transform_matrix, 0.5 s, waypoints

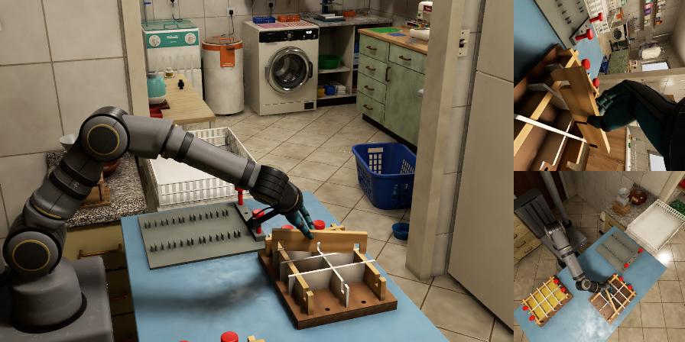R 618 -29 154, 49 -15 -86, 35 94 4, 8, tips 13 27 104, 20 48 106, 6 48 105. Base. Camera 190 -1015 752, 28 88 -39, 95 -31 -2
matrix: -0.800 0.349 0.488 0.618 0.319 0.936 -0.147 -0.029 -0.509 0.038 -0.860 0.154; gripper: 0.008; thumb: 0.013 0.027 0.104; index: 0.020 0.048 0.106; middle: 0.006 0.048 0.105
base: 0.000 0.000 0.000

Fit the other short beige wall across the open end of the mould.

matrix: -0.855 0.011 0.519 0.635 0.023 1.000 0.017 -0.125 -0.519 0.026 -0.854 0.130; gripper: 0.000; thumb: 0.015 0.034 0.102; index: 0.019 0.044 0.104; middle: 0.005 0.045 0.104
base: 0.000 0.000 -0.001
